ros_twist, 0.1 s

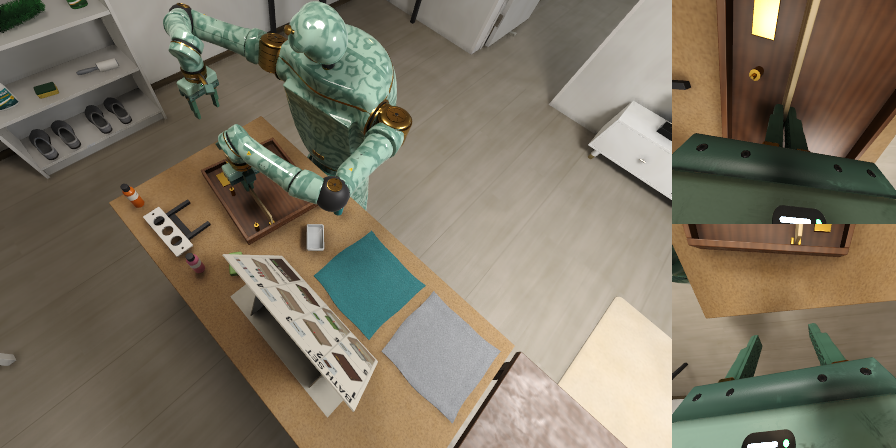R 400 -292 961, 1 1 -100, 100 1 1, 66. L 491 -27 872, -1 0 -100, -96 27 1, 5. Base. Camera 823 487 1745, -42 -22 -88, -62 78 10

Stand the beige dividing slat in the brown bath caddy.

right_twist: {linear: {x: 0.000, y: 0.000, z: 0.000}, angular: {x: 0.00, y: 0.00, z: 0.00}}
right_gripper: {position: 0.066}
left_twist: {linear: {x: -0.002, y: 0.001, z: -0.053}, angular: {x: 0.00, y: 0.00, z: 0.00}}
left_gripper: {position: 0.000}
cmd_vel: {linear: {x: 0.000, y: 0.000}, angular: {z: 0.00}}
